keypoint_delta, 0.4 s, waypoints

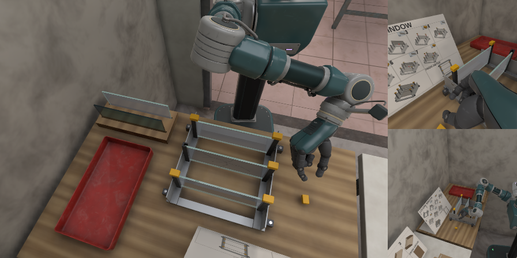R 262 573 182, 15 76 -63, -97 0 -23, 12, tips 15 28 125, 15 66 126, 7 43 74, -10 40 66, -21 40 59. Camera 731, -5 87 49, 100 6 0

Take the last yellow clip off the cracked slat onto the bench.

R451465500543502529543501506t500501500i501499500m500500500r500500500l500500499
